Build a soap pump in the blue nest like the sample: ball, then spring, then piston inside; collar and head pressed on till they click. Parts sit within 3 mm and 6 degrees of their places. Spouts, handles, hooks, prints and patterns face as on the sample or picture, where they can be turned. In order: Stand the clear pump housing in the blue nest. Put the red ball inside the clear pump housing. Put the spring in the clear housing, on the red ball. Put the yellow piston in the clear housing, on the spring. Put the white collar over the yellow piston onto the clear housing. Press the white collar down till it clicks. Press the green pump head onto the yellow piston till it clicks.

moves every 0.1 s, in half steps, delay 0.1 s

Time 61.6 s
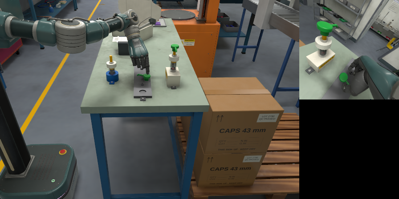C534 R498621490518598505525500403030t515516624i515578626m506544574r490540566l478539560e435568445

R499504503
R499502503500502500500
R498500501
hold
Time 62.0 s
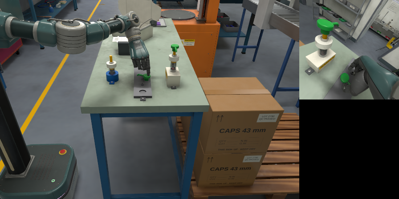C534 R499622490518598505524500403030t515516624i515578626m506544574r490540566l478539560e434569446

hold
hold
hold
R497498503
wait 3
R498514501
R497526499
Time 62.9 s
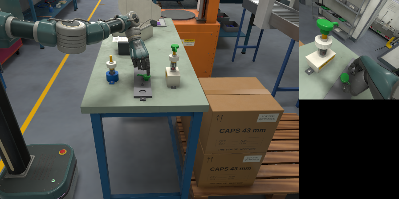C534 R499622490518598505524500403030t515516624i515578626m506544574r490540566l478539560e435569446

R497528499
R498520501
R498512501
R498506501
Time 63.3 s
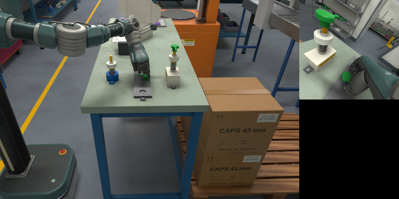C534 R499627490518598505524500403030t515516624i515578626m506544574r490540566l478539560e434572447

R498502501
hold
hold
hold
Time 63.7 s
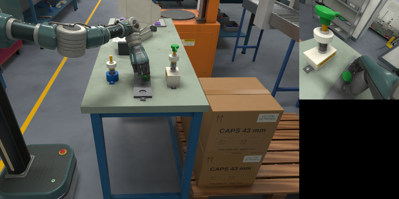C534 R499628490518598505524500403030t515516624i515578626m506544574r490540566l478539560e434572447

Rt500506500i500494499
R501500502
Rt500506500i500494500
Rt500504500i500496500
Rt500504500i500496500
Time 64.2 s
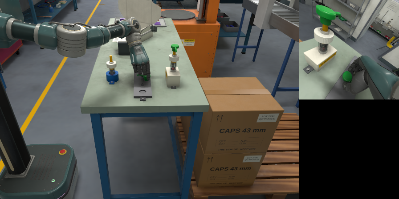C534 R499629490518598505524500403022t515522624i515573625m506544574r490540566l478539560e434572447

Ri500495500
Rt500504500
Rt500501500i499500500
Rt501506499i501494499m500500499
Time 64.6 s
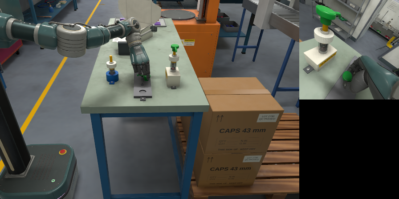C534 R499629490518598505524500403017t515524625i515570626m506544574r490540566l478539560e434572447

R498498501t501513497i502487497m500500497r500500497l501500497
R498490501t501518495i502481495
R496478501500498500500m500500497r500500497
R492460503500488500500t502519495i502481495m500500497r500500497l501500497
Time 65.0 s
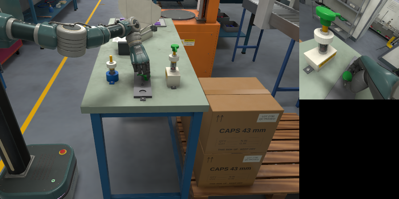C534 R499627490518598505524500403015t515526624i515568625m506544571r490540563l479539557e434572447

R488448502499478498500m500500497r500500497e502468471
R482446502499468498500m500500497
R477454502500464500500m500500497r500500497l500500498
R474464503500462500500
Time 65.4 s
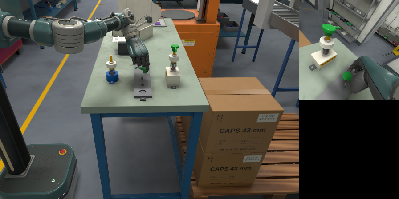C534 R497618490518598508541500409015t515526624i515568626m506544568r490540560l479539555e434566441

R474468505500462500500i503482494m500500497r500501497l500500498
R472470506500462500500
R474472505500460500500
R474476505500460500500m500501498r499501499l500501499e487482458
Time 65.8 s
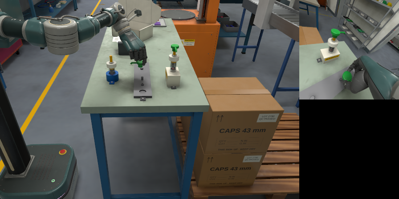C534 R492612491515598512564500423015t515526624i516568625m506544564r491541557l479539552e432563431

R474478505500462500500e487482458
R472480506500462500500e485486459
R472482504500462500500r500501499l500501499e485494459
R474476505499462498500e483488459
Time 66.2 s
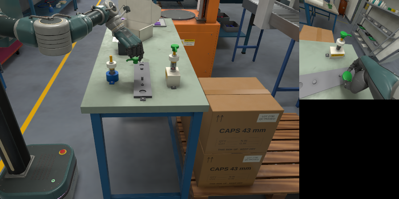C534 R486607492510598516583500444015t515526624i516568625m506545563r490542557l479540552e430560422

R472484504500462500500
R472478506500462500500
R472484506500460500500
R472484506500460500500
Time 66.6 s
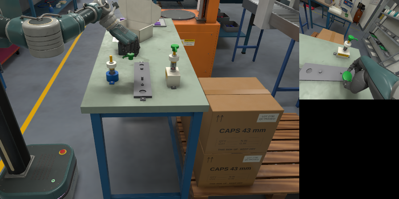C534 R481604493506598518595500468015t515526624i516568625m506545563r490542556l478541551e426558414

R470484506500462500500
R470482506500462500500e482492468
R469484507500462500500
R469486507500462500500
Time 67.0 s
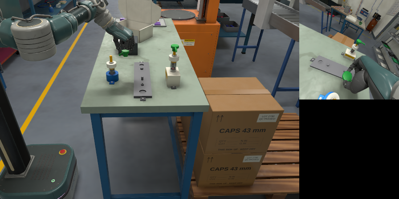C534 R475600494501598519600500496015t515526624i516568625m506545563r490542556l478541551e422557407

R466488506500462500500
R464488507500460500500
R460488508500460500500
R457492509500462500500
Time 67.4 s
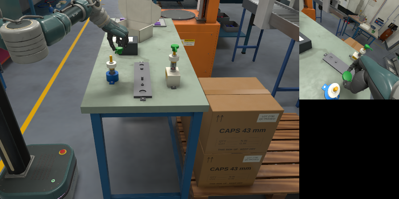C534 R468598494495598518597500524015t515526624i516568625m506545563r490542556l478541551e418557402

R457496509500464500500
R462504507500472500500e488500483
R474510505502480499500e491502486
R486512503500488500500
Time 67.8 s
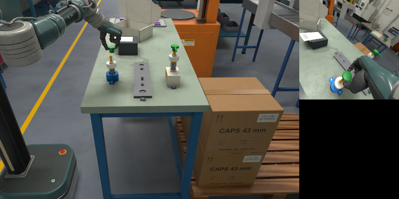C534 R460598496492598517589500545015t515526624i516568625m506545563r490542556l478541551e415557398

R494510502500494500500
hold
R497502503
hold
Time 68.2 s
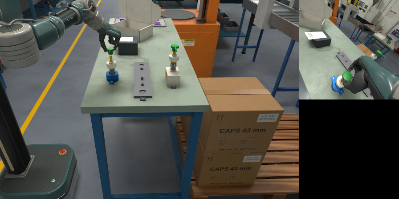C534 R459600496491598517587500549015t515526624i516568625m506545563r490542556l478541551e415557397

hold
R498504501t503523493i502479493r500501500
R499508498t505533487i504469487
R499512498t505535486i505468486
R498512501i505467486l500501500
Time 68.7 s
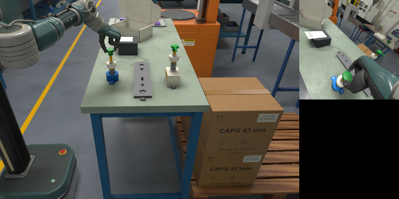C534 R459601496491598517587500549015t515526624i516568625m506545563r490543556l478541551e414558397

R499512503
R497510503
R499512503
R498514501
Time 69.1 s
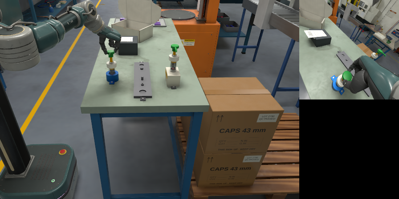C534 R459603496491598517587500549014t516527624i515568625m506545563r490543556l478542551e414559397

R498516501
R496518501498498501500
R498520501
R499518503498498501500
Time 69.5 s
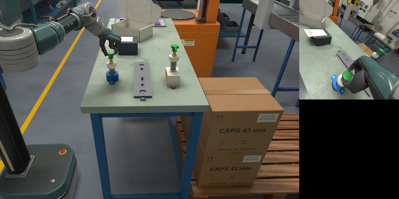C534 R459605496491598517587500549014t517527624i515568625m506545563r490543556l478542551e414560397

R496518501
hold
Rt501534486
hold
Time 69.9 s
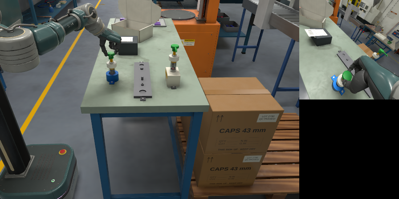C534 R459605496491598517587499550014t517527624i515568625m506545563r490543556l478542551e414561397

R496516501498498501500t500532488i505469487
R496512501498494501500t500528490i504472490
R496508501499490503500t499525492i504475492
R498504501499488503500t499523493i504477493
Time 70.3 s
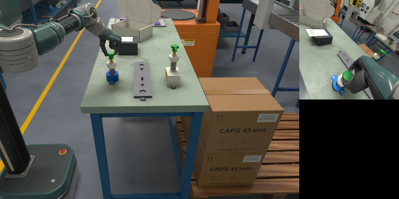C534 R459605496491598516585499552015t517527624i515568625m506545563r490543556l478542551e414561397

R498500501498490501500t499521493i504478493
R496500501499494498500t499520494i503479494
Ri503480494
R496502501500498500500t500519495i502481494
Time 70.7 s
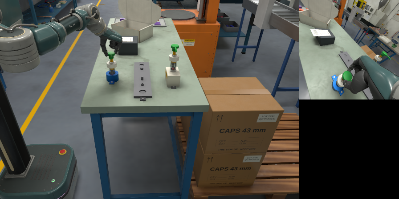C534 R459605496490598516582499557015t515526624i516568625m506545563r490543556l478542551e414560397

Rt501518495
Rt502518495
Ri502482495
R496502501500506500500
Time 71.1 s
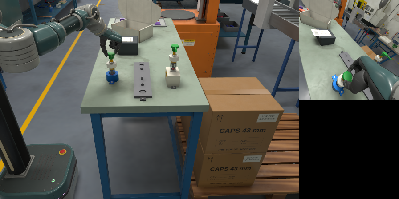C534 R459605496489598516582500558015t514526624i515568625m506545563r490543556l478542551e414560397

R496502501500516500500
R498502501498518501500
hold
R496502501
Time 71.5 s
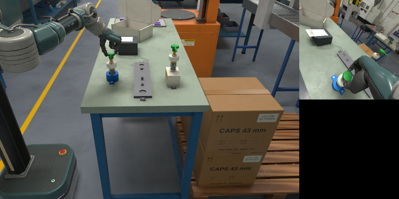C534 R459605496491598516587500550015t514526624i515568625m506545563r490543556l478542551e414561397

R496502501
hold
Rt501512497i502488497
Rt500503500i500497500
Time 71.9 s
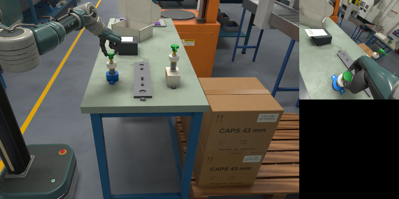C534 R459605496491598516587500550015t514526624i515568625m506545563r490543556l478542551e414560397

Rt500499500i500501500
Rt500499500i500502500
Rt500498500i500502500
Rt500498500i500502500
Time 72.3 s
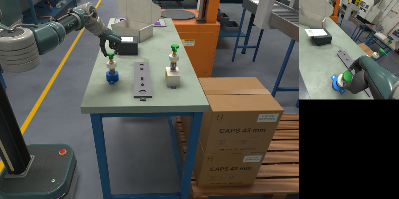C534 R459605495491598516587500550019t514524624i515570625m506545563r490543556l478542551e414560397

Rt500493500i500506500m500499503r500499502l500499501
Rt500490500i500510500m500500506r500500504l501498505
Ri500508500m500500506r500499505l500499503
Rt501495500m500500506r500497505l501498506
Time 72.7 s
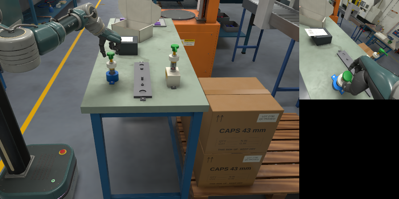C534 R459605495491598516587500550030t514516625i515578626m506544567r490543559l478540554e414561397

Rm500500505r500497504
Rm500499505r500498503
R498496501r500500502l500500502
R498484501503500501500r500500502e495490493
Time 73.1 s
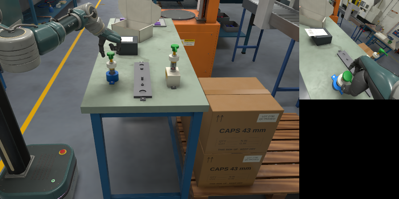C534 R459605496491598516587500550034t515513625i515580626m506544573r490540564l479539558e414561397

R497464497508500504500
R496438484513500508500
R493424462519500510500r500501501
R486434431519500510500
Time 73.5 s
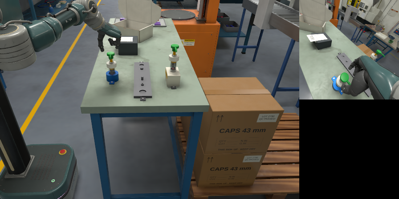C534 R459596493487596523587500550034t515513625i515580626m506543574r490540565l478539559e412558395

R480456409516500509500
R478478404513500508500
R482490415508500505500e424502449
R486498439504500505500e445500467
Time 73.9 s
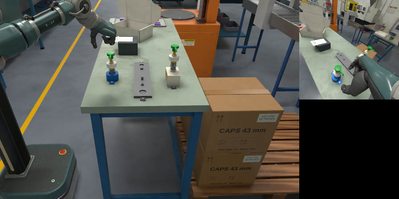C534 R455588475481592534587500550034t515513625i515580626m506543574r490541566l478539559e397558382

R492500465e467498480
R495502481501500502500
R496498489
hold
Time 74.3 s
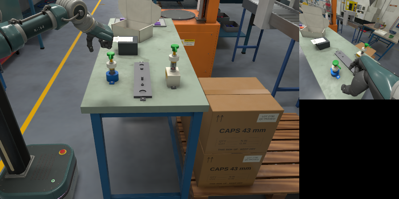C534 R454588468480591535587500549034t515513625i515580626m506543574r490541566l478539559e389557377

hold
hold
R499500503
hold
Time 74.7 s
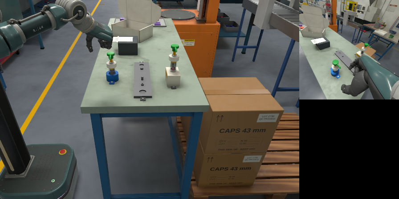C534 R454588467480591535587500550034t515513625i515580626m506543574r490541566l478539559e389557377

R499500503
hold
hold
R497500503
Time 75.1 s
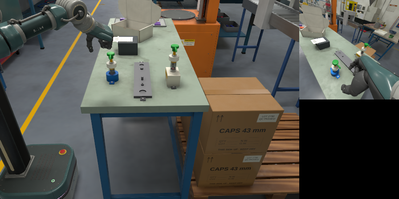C534 R454588467480591535587500549034t515513625i515580626m506543574r490541566l478539559e389557377

done
